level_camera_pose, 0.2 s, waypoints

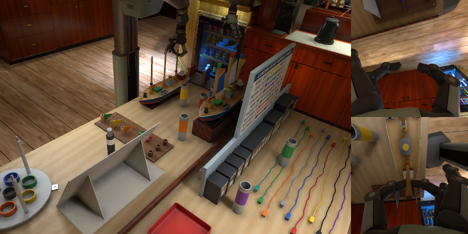R 60 651 1608, -5 100 2, -79 -5 62, 5, tips 0 -14 128, 23 77 145, 0 8 130, -23 79 145. L 420 585 1897, 0 100 0, -56 0 83, 32, tips 0 26 129, 23 -103 129, 0 -24 131, -23 -103 129. Base. Camera 1726, 4 57 82, 100 -7 0
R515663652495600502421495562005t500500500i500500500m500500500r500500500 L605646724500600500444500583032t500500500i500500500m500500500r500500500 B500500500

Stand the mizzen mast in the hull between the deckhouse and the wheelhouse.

R515663652496600503421495562007t500499500m500501500 L605646724500600500445500583032
